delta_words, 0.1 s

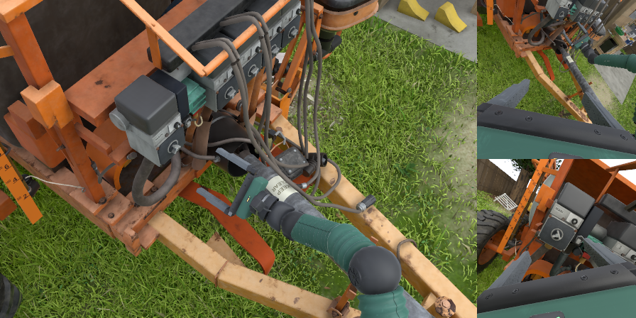R -59 1067 670, -81 0 59, 43 -68 59, 110. L -106 923 70, 15 62 77, 94 -34 9, 110. Camera 2201, 1 83 55, 100 -1 0

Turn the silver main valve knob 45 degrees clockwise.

done
